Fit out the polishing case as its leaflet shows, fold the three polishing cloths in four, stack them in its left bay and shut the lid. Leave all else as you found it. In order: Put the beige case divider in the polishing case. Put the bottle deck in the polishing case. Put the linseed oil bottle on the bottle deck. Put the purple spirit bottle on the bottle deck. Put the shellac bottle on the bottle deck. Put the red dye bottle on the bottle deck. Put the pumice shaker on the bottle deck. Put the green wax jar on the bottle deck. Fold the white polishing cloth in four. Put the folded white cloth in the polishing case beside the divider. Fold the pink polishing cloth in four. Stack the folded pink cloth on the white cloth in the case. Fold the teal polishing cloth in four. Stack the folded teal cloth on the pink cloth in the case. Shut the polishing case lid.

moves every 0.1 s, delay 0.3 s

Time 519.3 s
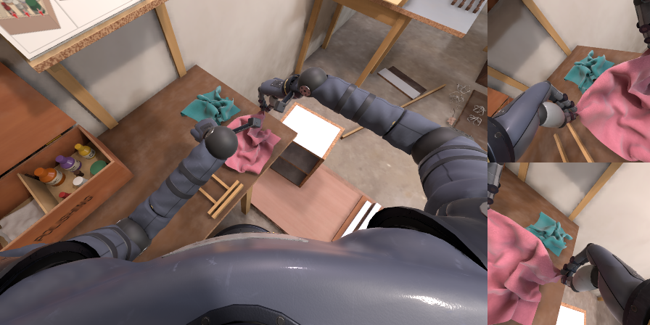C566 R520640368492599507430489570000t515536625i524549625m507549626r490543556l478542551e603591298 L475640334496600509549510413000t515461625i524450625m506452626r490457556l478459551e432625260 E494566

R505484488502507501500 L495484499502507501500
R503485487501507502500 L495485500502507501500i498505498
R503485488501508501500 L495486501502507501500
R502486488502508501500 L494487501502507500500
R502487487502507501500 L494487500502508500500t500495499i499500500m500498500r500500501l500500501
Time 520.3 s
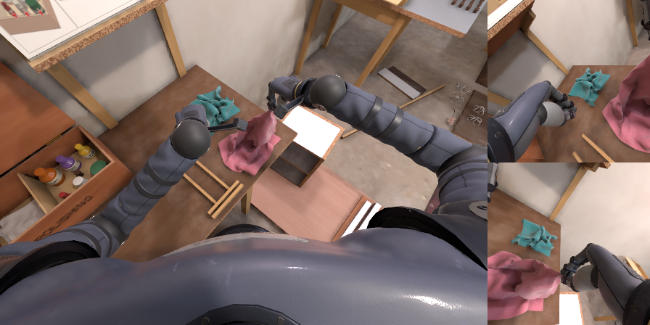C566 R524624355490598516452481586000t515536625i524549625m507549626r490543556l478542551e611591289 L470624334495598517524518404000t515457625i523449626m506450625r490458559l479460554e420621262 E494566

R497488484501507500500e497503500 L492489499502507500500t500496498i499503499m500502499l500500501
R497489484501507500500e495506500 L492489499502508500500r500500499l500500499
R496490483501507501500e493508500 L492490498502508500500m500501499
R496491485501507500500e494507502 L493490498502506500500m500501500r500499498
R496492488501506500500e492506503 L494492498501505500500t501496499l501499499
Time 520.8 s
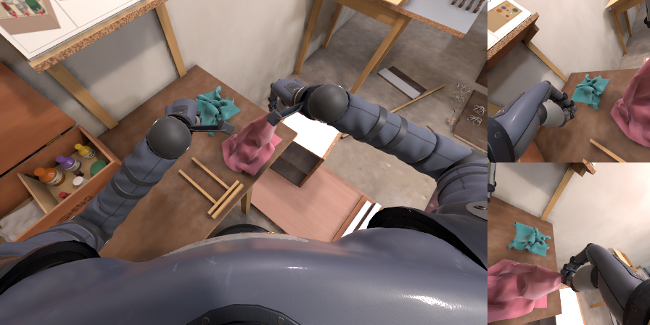C566 R523618347491597520465478591000t515536625i524549625m507549626r490543556l478542551e610594287 L466618333498598521510522403000t515457624i524449625m506450625r490459563l478460557e411618261 E494566

R497494491501504500500 L495494499501504500500i500502500
R498496493501503500500 L496496499501503500500
R499498496 Lt500497499m500500499
Lt500498499i499502499
Lr500501501l500501501
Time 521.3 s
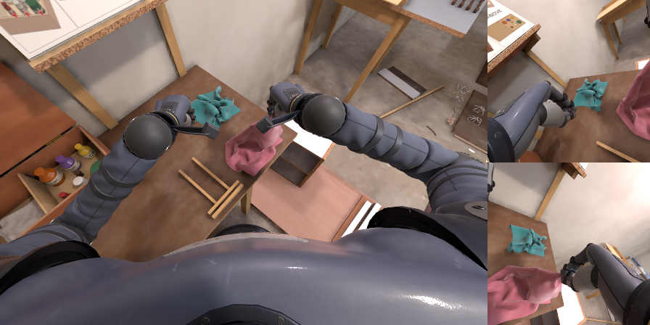C566 R521614341493597524474475593000t515536625i524549625m507549626r490543556l478542551e607597288 L463614333500597524501524403000t516457624i524449626m506450625r490458561l479460555e405616260 E494566

Lt500497499
hold
R500499500 Lr500500499
R500496500e500496500 L500496500t501496498l500499499e500496501
R500489500e500490500 L500490500i501499500e500490501
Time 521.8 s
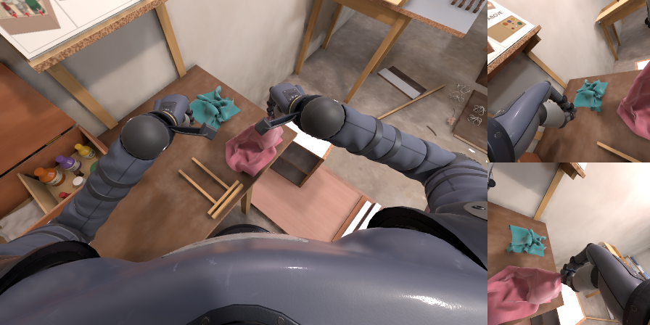C566 R521614341493597524474475593000t515536625i524549625m507549626r490543556l478542551e607597288 L463614333500597524501524403000t515459624i523452625m506450624r490459562l479461556e405616260 E494566

R500482500e500483500 L500482500e501483502
R500476499e500479501 L500476499e501479504
R500474499e500478502 L500474499e502478504
R500478500e500479501 L500478500i500498500e501479502
R500480501e500480500 L500480500t500497499e501480501
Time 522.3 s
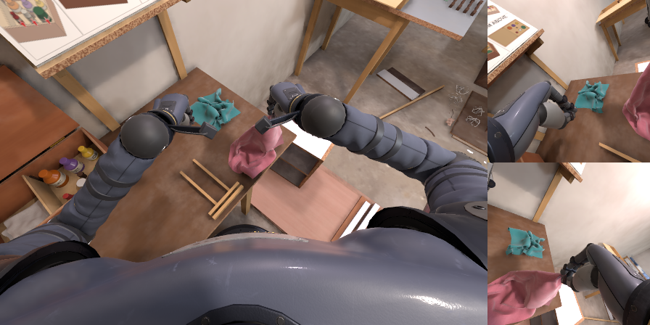C566 R521612341493597524474475593000t515536625i524549625m507549626r490543556l478542551e607597288 L463612333500597524501524403000t515459624i524452625m506450624r490459561l478460555e405615261 E494566

R500481500e500480499 L500481500e500480500
R500480500e500480499 L500481500i501498500e500480499
R500481500e501480499 L500482500e500480499
R500485500e501481497 L500485499m500501500e499481496
Re501488497 Le499487496
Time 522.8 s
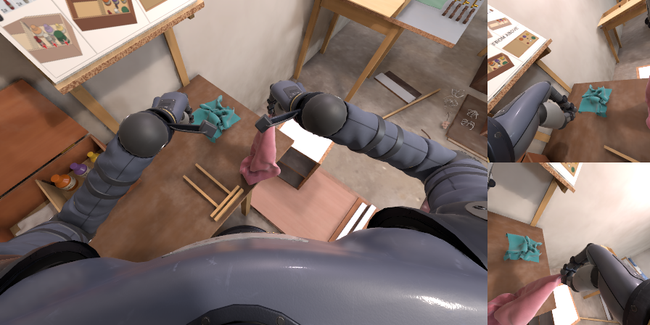C566 R521612341493597524474475593000t515536625i524549625m507549626r490543556l478542551e607597289 L463612333500597524501524403000t515459624i524452625m506450624r490459561l478460555e405615261 E494566

hold
hold
hold
hold
L500499500
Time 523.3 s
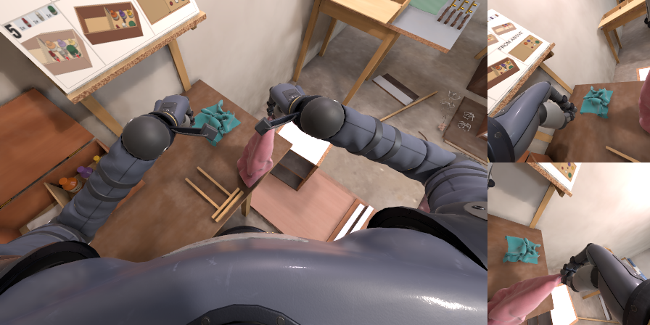C566 R521614341493597524474475593000t515536625i524549625m507549626r490543556l478542551e607597288 L463614332500597524501524403000t515459624i524452625m506451624r490459561l478460555e405615260 E494566

Li501497500
hold
hold
hold
hold
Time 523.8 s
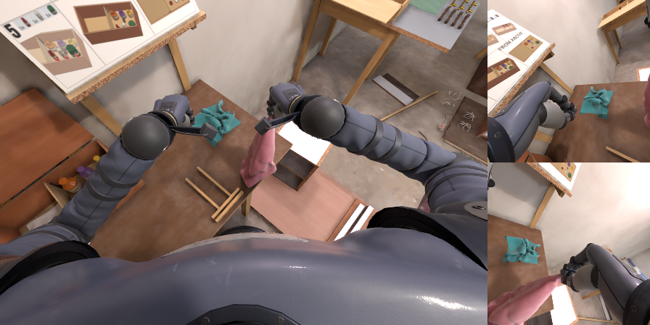C566 R521614341493597524474475593000t515536625i524549625m507549626r490543556l478542551e607597288 L463614333500597524501524403000t515459624i524452625m506451624r490459561l478460555e405615260 E494566

hold
hold
hold
Lt500497498
hold
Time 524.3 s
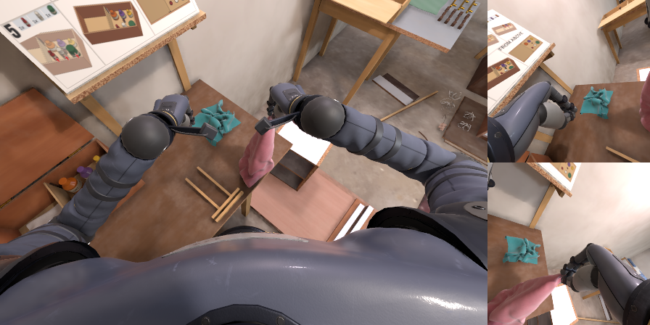C566 R521614341493597524474475593000t515536625i524549625m507549626r490543556l478542551e607597288 L463614333500597524501524403000t515459624i524451625m506451624r490459561l478460555e405615260 E494566

hold
hold
hold
hold
hold
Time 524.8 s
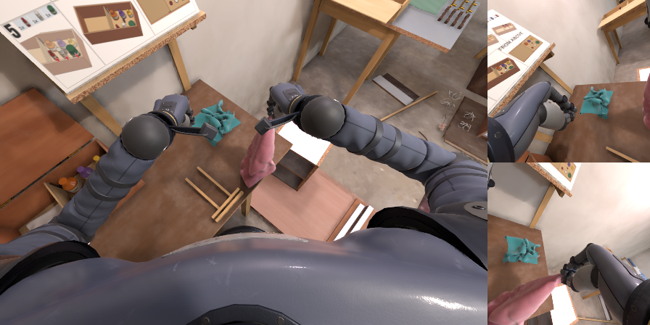C566 R521614341493597524474475593000t515536625i524549625m507549626r490543556l478542551e607597288 L463614333500597524501524403000t515459623i524452625m506451624r490459561l478460555e405615260 E494566

hold
hold
hold
hold
hold
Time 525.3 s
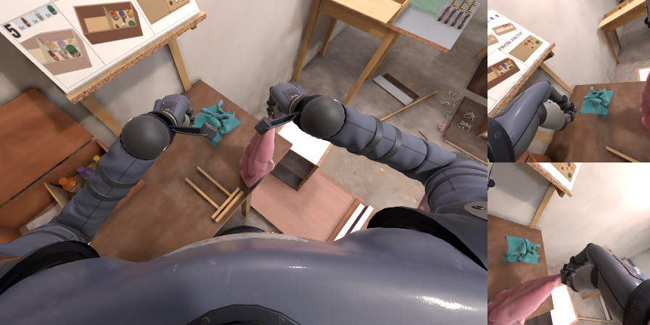C566 R521614341493597524474475593000t515536625i524549625m507549626r490543556l478542551e607597288 L463614333500597524501524403000t515459623i524452625m506451624r490459561l478460555e405615260 E494566

hold
hold
hold
hold
hold
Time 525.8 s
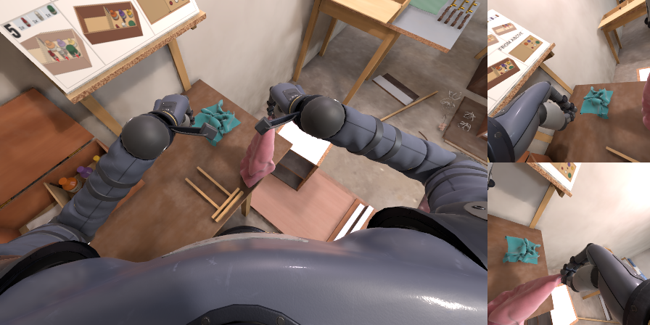C566 R521614341493597524474475593000t515536625i524549625m507549626r490543556l478542551e607597288 L463614333500597524501524403000t515459623i524452625m506451624r490459561l478460555e405615260 E494566

hold
hold
hold
Lt499497499
hold
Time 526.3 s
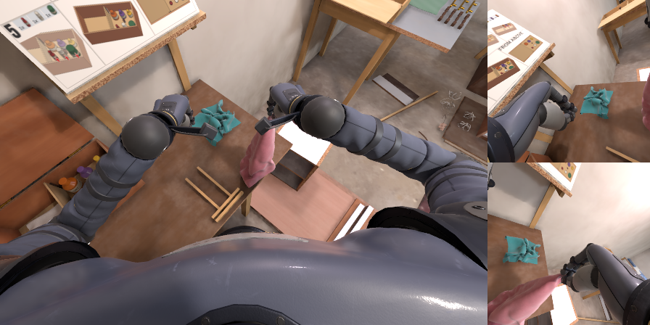C566 R521614341493597524474475593000t515536625i524549625m507549626r490543556l478542551e607597288 L463614333500597524501524403000t515459623i524452625m506451624r490459561l478460555e405615260 E494566

hold
hold
hold
hold
R500497500500497500500
